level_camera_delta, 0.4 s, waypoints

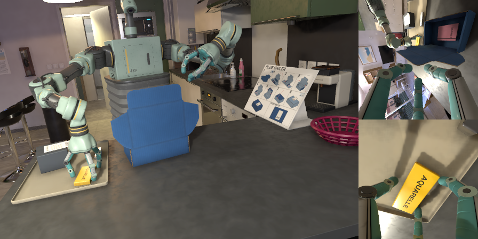R -372 430 825, 0 100 0, 99 0 12, 95, tips 0 -55 147, 48 28 147, -48 28 147. L 27 130 980, -74 58 -33, 27 71 65, 29, tips 0 23 147, 20 -11 146, -19 -11 146. Base. Camera 451, -3 30 95, 100 9 0

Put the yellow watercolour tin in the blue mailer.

R500500500500500500485t500507500i492496500m508495500 L500500500500500500501t500500500i501499500m500500500 B500500500
